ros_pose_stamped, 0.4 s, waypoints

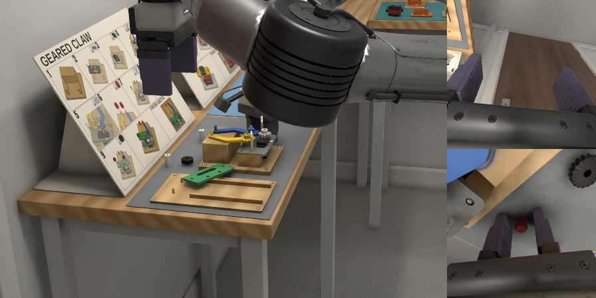R 506 -247 14, 0 0 -100, 86 -50 0, 31. L 499 292 315, 0 0 -100, 0 100 0, 94. Camera 148 1203 605, 27 -88 -38, -96 -28 -4
right_pose: {position: {x: 0.5064, y: -0.2470, z: 0.0144}, orientation: {x: -0.867, y: -0.499, z: 0.001, w: 0.001}}
right_gripper: {position: 0.0308}
left_pose: {position: {x: 0.4994, y: 0.2920, z: 0.3146}, orientation: {x: 0.000, y: 1.000, z: 0.000, w: 0.000}}
left_gripper: {position: 0.0940}

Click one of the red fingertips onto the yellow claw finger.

right_pose: {position: {x: 0.5060, y: -0.2469, z: 0.0150}, orientation: {x: -0.866, y: -0.499, z: 0.000, w: 0.001}}
right_gripper: {position: 0.0000}
left_pose: {position: {x: 0.4991, y: 0.2921, z: 0.3148}, orientation: {x: 0.000, y: 1.000, z: 0.000, w: 0.000}}
